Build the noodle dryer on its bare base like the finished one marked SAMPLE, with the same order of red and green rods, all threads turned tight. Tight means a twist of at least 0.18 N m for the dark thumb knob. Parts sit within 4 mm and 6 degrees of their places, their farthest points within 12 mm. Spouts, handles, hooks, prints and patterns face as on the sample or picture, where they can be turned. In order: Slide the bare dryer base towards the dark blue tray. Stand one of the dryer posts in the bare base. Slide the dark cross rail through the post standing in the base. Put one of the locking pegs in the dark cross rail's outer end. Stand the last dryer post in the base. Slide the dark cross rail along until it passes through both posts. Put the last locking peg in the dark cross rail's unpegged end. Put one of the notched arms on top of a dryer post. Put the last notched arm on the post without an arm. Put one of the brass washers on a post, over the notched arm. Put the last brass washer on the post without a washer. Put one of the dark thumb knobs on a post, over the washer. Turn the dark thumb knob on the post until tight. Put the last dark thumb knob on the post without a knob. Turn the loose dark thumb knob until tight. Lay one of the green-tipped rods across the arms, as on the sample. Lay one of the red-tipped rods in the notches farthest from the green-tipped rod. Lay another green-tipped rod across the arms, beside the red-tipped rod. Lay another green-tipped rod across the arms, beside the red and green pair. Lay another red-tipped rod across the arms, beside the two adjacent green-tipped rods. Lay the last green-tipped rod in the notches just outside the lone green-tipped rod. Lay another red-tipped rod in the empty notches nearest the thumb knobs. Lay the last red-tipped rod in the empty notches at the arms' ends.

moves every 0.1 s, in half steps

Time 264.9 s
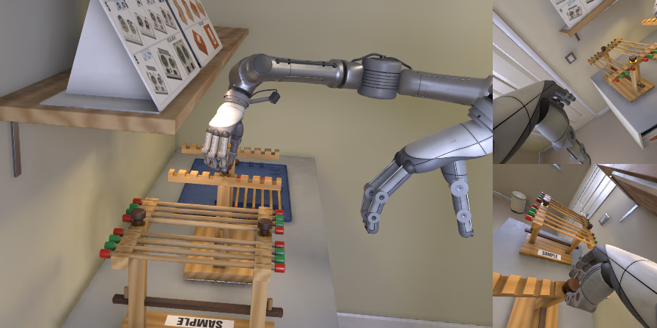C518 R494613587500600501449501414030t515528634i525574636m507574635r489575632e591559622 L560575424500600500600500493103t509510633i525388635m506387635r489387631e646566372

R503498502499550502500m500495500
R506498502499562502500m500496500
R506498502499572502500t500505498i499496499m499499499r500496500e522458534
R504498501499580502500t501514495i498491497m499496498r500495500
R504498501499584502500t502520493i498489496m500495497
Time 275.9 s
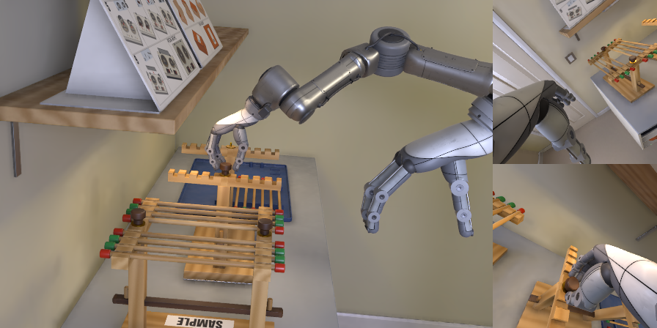C518 R494613587501600501402501517030t515528634i526574636m506574635r489569632e595543627 L560575424500600500600500493103t509510633i525388635m506387635r489387631e646566372

R502498501497406500500i499501500r500505500
R500496503497410500500r500505500
R502498504496414502500i499500500
R502498504497418500500
R503498502498424499500
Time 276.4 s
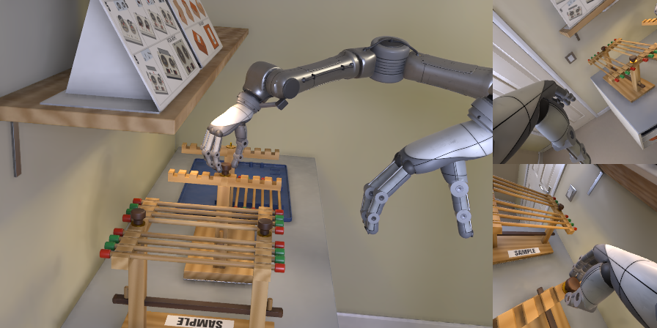C518 R494613588500600501419501441031t515527634i525575636m506574635r489575632e596550631 L560575424500600500600500493103t509510633i525388635m506387635r489387631e646566372

R503498500497432500500
R503498500497440500500
R506500499500456500500
hold
R506498502500494500500
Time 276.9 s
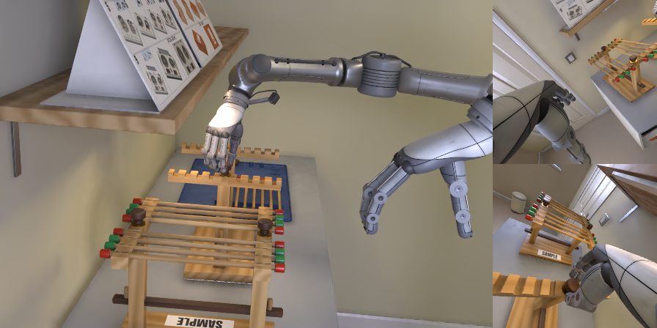C518 R494613587500600500453500412031t515527634i525575636m506574635r489575632e590558620 L559575424500600500600500493103t509510633i525388635m506387635r489387631e646566372

R506496505
hold
hold
R504498501500518500500t500503501i500495500m500496500r500496500e505490511
R504498501500536500500t501504501i500494500m500495500r500494500
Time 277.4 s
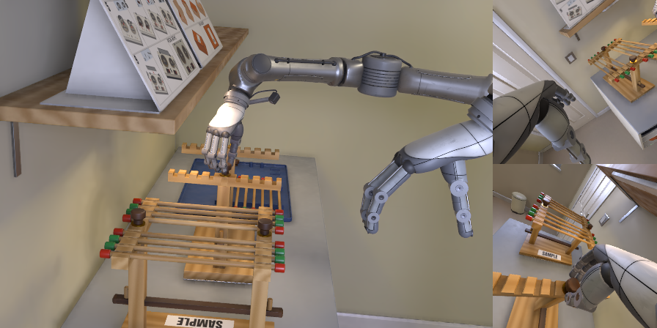C518 R494613587500600500449500414030t515528634i525573636m506574635r489574632e591557621 L560575424500600500600500493103t509510633i525388635m506387635r489387631e646567372

R505498504500550500500t501505500m500495500
R506494502500560500500t501507498i500496499m500499499r500495500
R506498502500572500500t502518494i499490497m500496498
R506498499499578502500t502523492i498487495m500494497
R504498498499580502500t502520493
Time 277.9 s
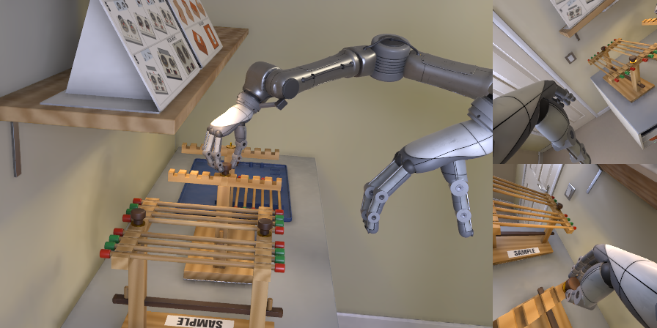C518 R494613588501600500414501449022t516533634i525570636m506570635r489567632e597545631 L560575424500600500600500493103t509510633i525388635m506387635r489387631e646567372

R504498498500582503500t502521493i498485495m500492497r500498500e496486495
R503496500502588501500t502523492i498484495
R502496501502594501500t502524492i498483495
R502498501502598501500t502524492i498484495
R502496501502600501500t502522492i498485495e462504423
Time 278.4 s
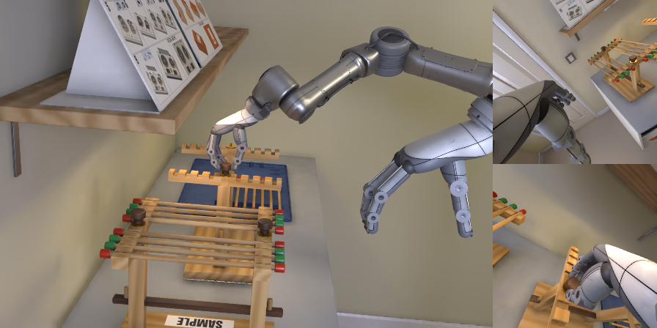C518 R494613587501600499406501534021t516533634i525570636m507570635r489565632e594543625 L560575424500600500600500493103t509510633i525388635m506387635r489387631e646566372

R502496501502598501500t501520494i498486496m500493498
R502496501503592500500t501518494i498487496m500494498
R503496502503580500500t501516495i498488496
R504498501503564500500t501515496i498490497m500495498e472522413
R506496502501542498500t500513496
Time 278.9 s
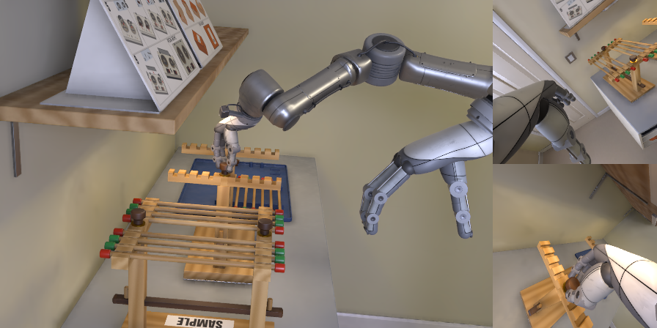C518 R494613587500600499455500589021t516532634i525570636m507570635r489565632e586546605 L559575424500600500600500493103t509510633i525388635m506387635r489387631e646566372

R506496502501520498500t500513496
Rt500513496
Rt500513496
Rt501515496
Rt501517495i498489496
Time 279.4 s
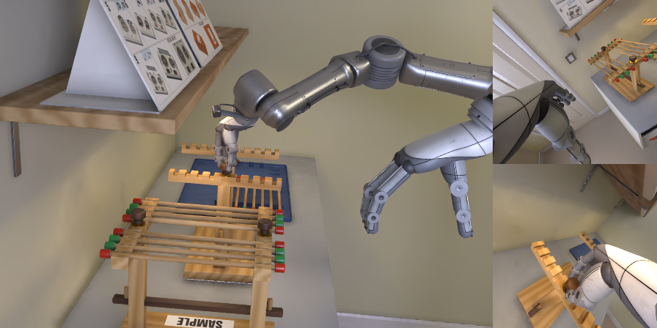C518 R494613587500600500463500593022t516532634i525569636m507570635r489565632e585546601 L560575424500600500600500493103t509510633i525388635m506387635r489387631e646566372

Rt501518495i498488496m499494498r500499500
R503496502t501517495
Rt501518494
Rt501518494
Rt501518495
Rt501517495
R503496502500498500500t500512497i499491498m500496499
R502496504500492500500t500504499i500497499m500499499
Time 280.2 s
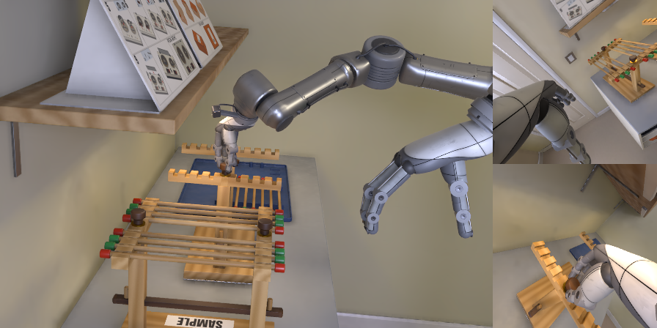C518 R494613587501600500462500593021t516532634i525570636m506570635r489564632e585546601 L560575424500600500600500493103t509510633i525388635m506387635r489387631e646566372

R502496504500478503500t500499500i500501500m500501500
R502496504499446502500r500501500
R504496505500416500500i500501500m500501500r500502500e529482583
R506498505500402500500t500499500m500501500r500502500
R506498505497398500500t500497500i500503500m500504500r500504500e535498585
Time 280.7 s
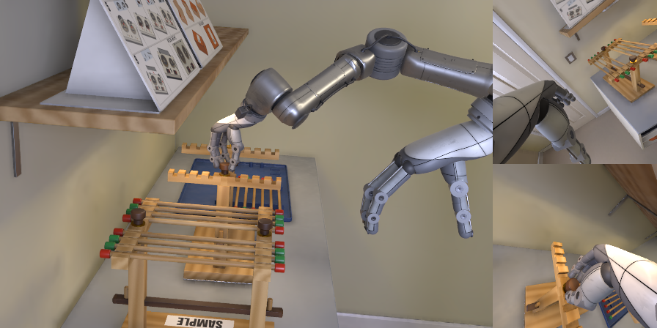C518 R493613587500600501420500560025t515530634i525571636m506572635r489565632e591543617 L560575424500600500600500493103t509510633i525388635m506387635r489387631e646566372

R503500502497396500500m500503500e534502572
R502500501497398500500r500503500
R503500500497404500500i500501500r500505500
R503498502497410500500r500507500
R503498502497414500500
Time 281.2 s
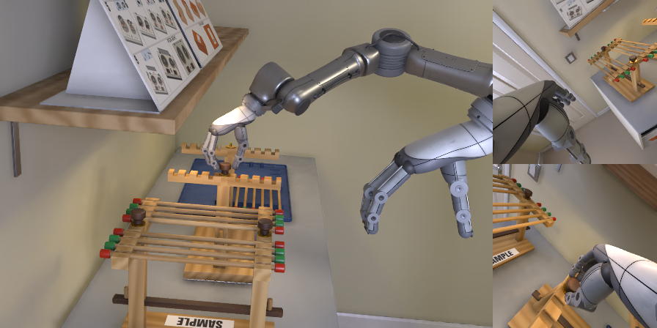C518 R494613587501600501403501476031t515528634i525574636m506574635r489573632e597544631 L560575424500600500600500493103t509510633i525388635m506387635r489387631e646566372

R503498502499416502500t500499500m501500500
R503500502500422500500
R502500501498428499500
R503500500498436499500
R506500499498446499500
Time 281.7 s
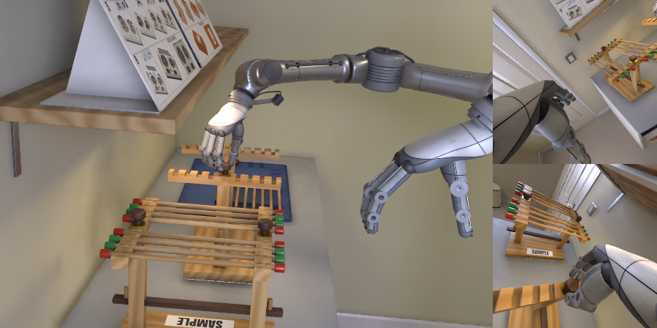C518 R493613588500600501440500420032t515527634i525574636m507574635r489575632e592555625 L560575424500600500600500493103t509510633i525388635m506387635r489387631e646566372

R507498500498466499500
R507500500
hold
hold
R506498502500500500500
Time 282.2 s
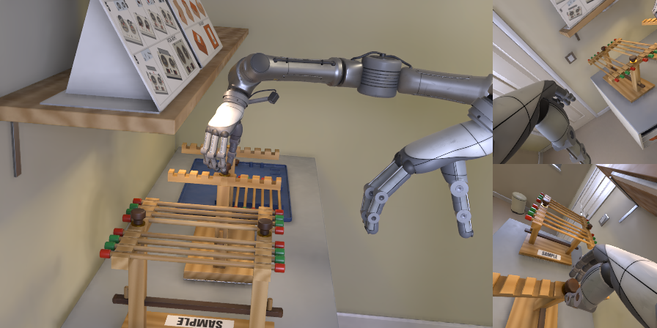C518 R493613588500600500452500412032t515527634i525574636m507574635r489575632e590558619 L560575424500600500600500493103t509510633i525388635m506387635r489387631e646566372

hold
R504498501500506500500t500503500i500496500m500497500r500496500
R504498501500522500500t501505500i500494500m500495500r500494500e510490520
R506498502502540501500m500495500r500494500
R508498503502554501500t500503499i499497499m500499499r500495500
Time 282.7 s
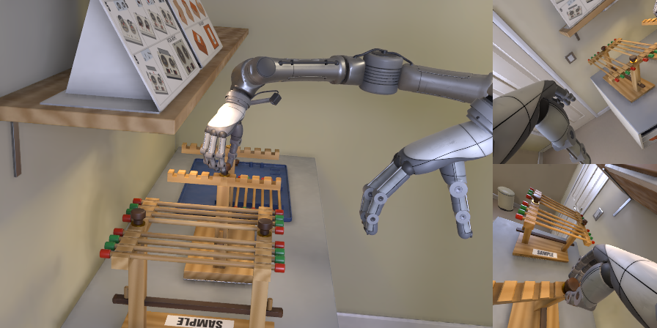C518 R493613587500600501440501420025t515530634i525570636m507570635r489570632e592555625 L559575424500600500600500493103t509510633i525388635m506387635r489387631e646567372

R506498502499566502500t501516495i498491496m499497498r500496500
R504498501499574502500t503528490i498484494m499493497e517448520
R506496499499580502500t504535485i498480492m499490496
R504496498499582502500t504536484i497478492m500489496
R504498498499584502500t503535485i497477492m500488496e493490485
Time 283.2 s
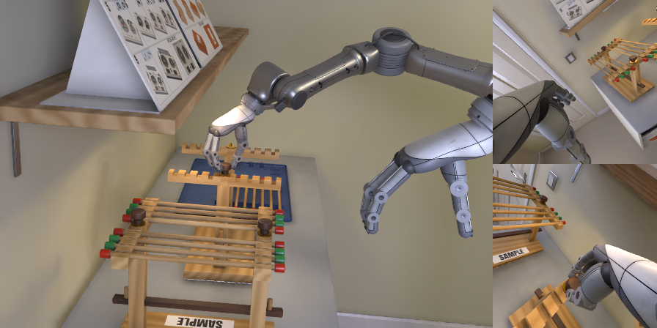C518 R494613587501600500403501475020t516534633i525570635m506570635r489566632e597542631 L560575424500600500600500493103t509510633i525388635m506387635r489387631e646566372

R503498500502590501500t503533486r500499500
R502498501502596501500t502529488i497479492m500489496
R500498503502598501500t501524491i497484494m500491497
R502498501502600501500t501519494i497486496m500494498
R502498501502596501500t500516495i498488497e458510405
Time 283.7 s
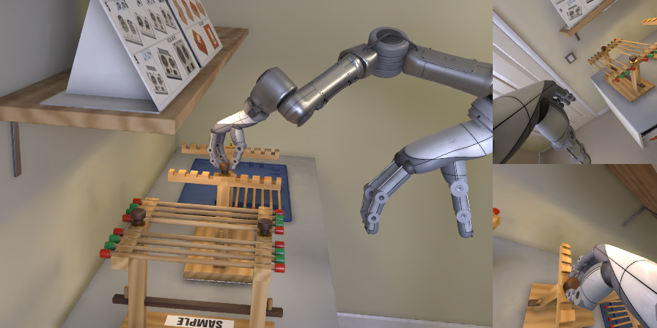C518 R494613587500600499417500556020t516533633i526569635m506570635r489565632e592543619 L560575424500600500600500493103t509510633i525388635m506387635r489387631e646566372

R502498501503588500500t500514496i498489497
R504498501503574500500t500513496i498490497m500495498
R504498501501558498500t499512497m500496499
R506498502501532498500t499513497
Rt500515495i499489496m500495498
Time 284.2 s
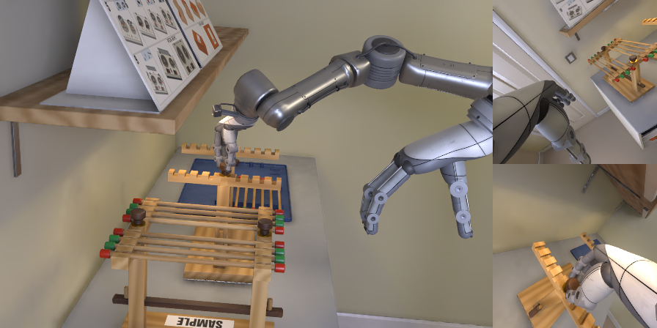C518 R494613587500600500462500593022t515532634i525569636m506570635r489565632e585546602 L559575424500600500600500493103t509510633i525388635m506387635r489387631e646566372

Rt499513496i499491497m500496498
R505498504t499510497i499493498m500497499
Rt499512497i499492498
Rt499514496i498491497m500496498
R503498502500496500500t499507498i499495499m500498499
R502498504499490502500t500499500i500499500m500499500
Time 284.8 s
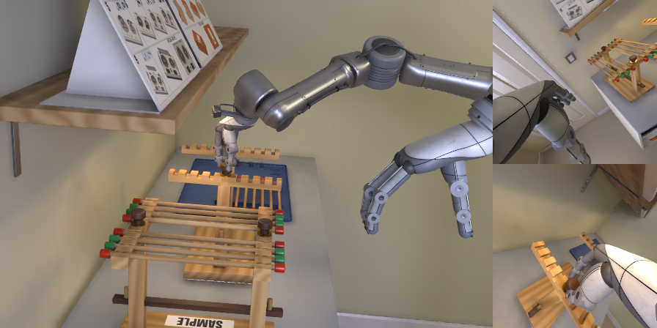C518 R494613587500600500462500592022t515532634i525569635m506570635r489565632e585547601 L560575424500600500600500493103t509510633i525388635m506387635r489387631e646566372

R502498504499466502500i500501500m500501500r500501500
R502498504500432500500t500499500e522482565
R505498504500410500500i500501500m500502500r500502500
R505498504499400502500t500499500i500501500r500502500
R505500504497396500500t500497500i500503500m500503500r500503500e534498579
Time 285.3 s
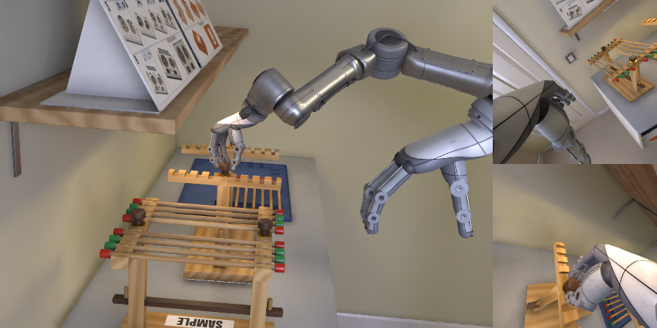C518 R494613587500600501416500554026t515529634i525571636m506572635r489567632e591543619 L560575424500600500600500493103t509510633i525388635m506387635r489387631e646566372

R503500502498396499500
R503498500497400500500t500499500
R503498502497406500500i500501500r500504500
R502496504499412502500r500506500
R503496502499416502500
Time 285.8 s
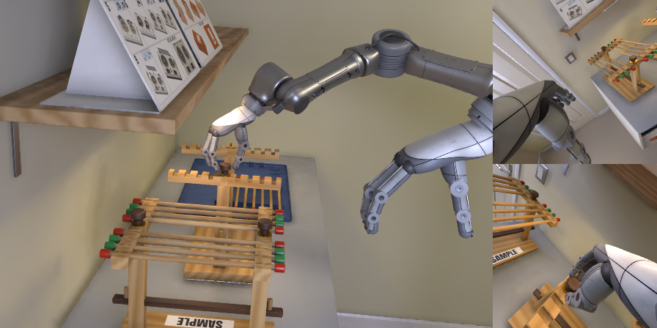C518 R494613587501600501405501470030t515528634i525574636m506574635r489573632e597545631 L560575424500600500600500493103t509510633i525388635m506387635r489387631e646566372

R503498502497422500500t500499500
R502498501497426500500
R502498501498430499500
R504500501500438500500
R506500499500450500500
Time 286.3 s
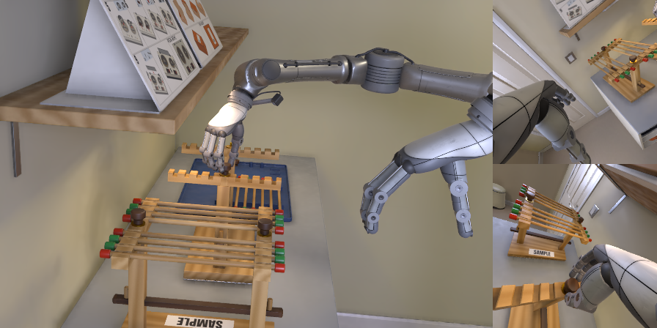C518 R493613587500600500442500418031t515527634i525574636m506574635r489575632e592556624 L560575424500600500600500493103t509510633i525388635m506387635r489387631e646566372

R507500500500472500500
hold
hold
hold
hold
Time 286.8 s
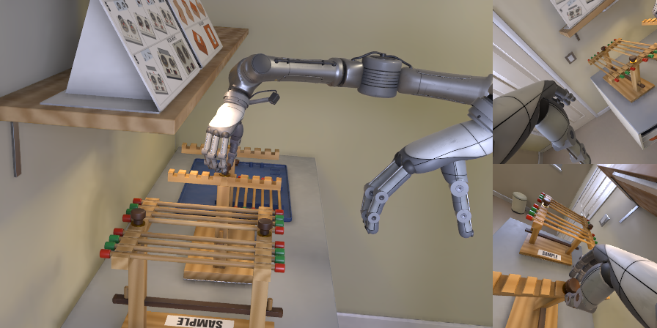C518 R494613587500600500453500412031t515527634i525574636m506574635r489575632e590558620 L560575424500600500600500493103t509510633i525388635m506387635r489387631e646566372

hold
hold
R504500501
hold
hold
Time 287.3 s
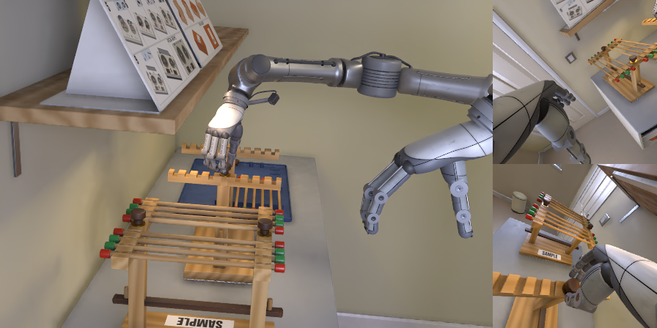C518 R493614587500600500453500412031t515527634i525574636m506574635r489575632e590558620 L560575424500600500600500493103t509510633i525388635m506387635r489387631e646566372

hold
R504496501500516500500t500501501i500497500m500498500r500497500e506488509
R504496501500534500500t501504501i500494500m500495500r500494500
R506496502500550500500
R508498503499562502500i500499500m500499500r500496500
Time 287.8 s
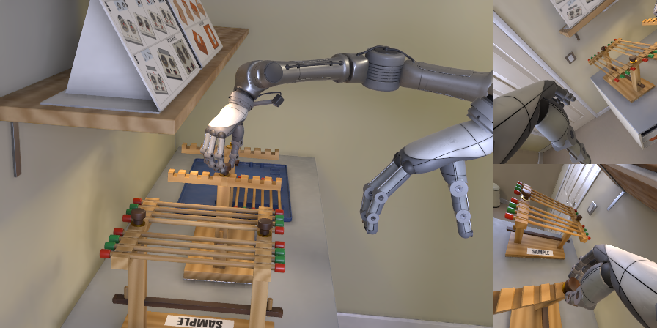C518 R493613587500600501435501424025t515529635i525570636m506570635r489570632e593554627 L560575424500600500600500493103t509510633i525388635m506387635r489387631e646566372

R506496502499570502500t501514496i499492498m500498499r500495500
R504498501499576502500t502525491i498486495m500494497e512442507
R503498500499580502500t502525491i498485495m500492497
R503498500499584502500t502522492i498485495m500491497e497484490
R503498500500588500500t501521493r500499500
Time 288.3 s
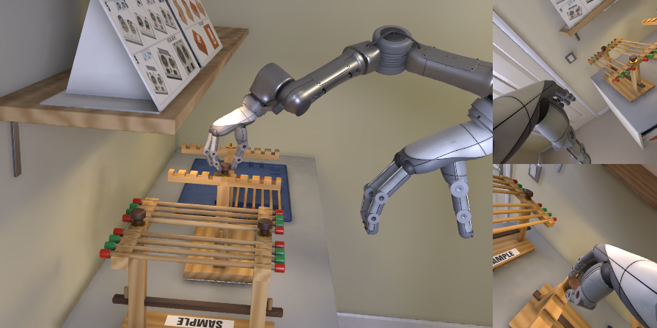C518 R494613587501600500400500491021t516533634i526569635m506570635r489565632e597542630 L560575424500600500600500493103t509510633i525388635m506387635r489387631e646566372

R503498502500594500500t501520493
R503498502502598501500t501519494i498487496m500492497
R502498501502600501500t501517495i498488497m500493498
R502498501502598501500t501516496i498489497e459508408
R503498500501594498500t500514496i498490497
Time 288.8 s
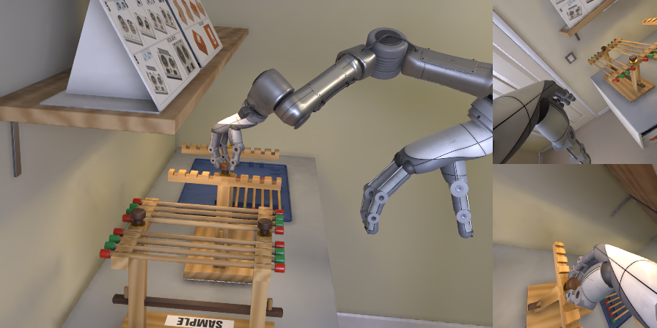C518 R494613587499600499429500571021t516532634i526568636m506570635r489564632e590543617 L560575424500600500600500493103t509510633i525388635m506387635r489387631e646566372

R504498501501580498500t500513496i498491497m500494498
R504498501501564498500t500511497i498493498m500496499
R506498502501542498500t500510497i499494498
Rt500510497
Rt500508498i499495498
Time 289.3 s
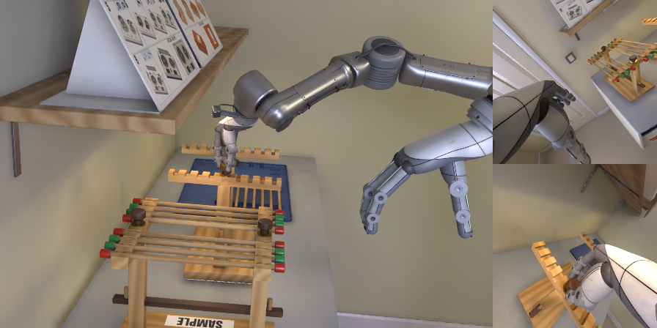C518 R494613587500600500463500593022t515531634i525568636m507570636r489564632e585547602 L560575424500600500600500493103t509510633i525388635m506387635r489387631e646566372

R508498503500502500500t500507498
R505498504t500510498i499494498m500496498
Rt500511497i499493498
Rt500514497i499492498m500496498
Rt500513497i499493498
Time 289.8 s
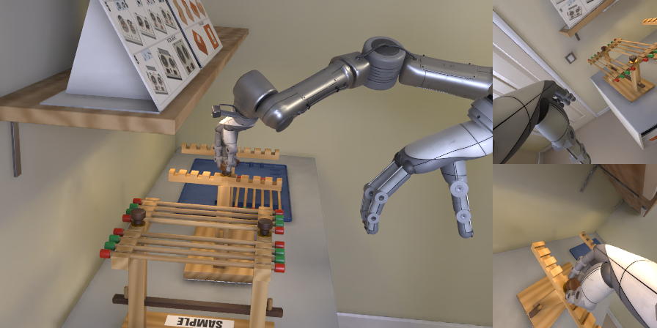C518 R494613587500600500463500593022t515531634i525568635m507570635r489564632e585547601 L560575424500600500600500493103t509510633i525388635m506387635r489387631e646566372

R503498502500494500500t500506499i499497499m500498499
R505498504500486500500t500499500i500500499m500499500
R504498505500462500500i500501500m500501500r500501500e510486534
R502498504500430500500t500499500
R505498504500408500500t500499500i500501500m500501500r500502500
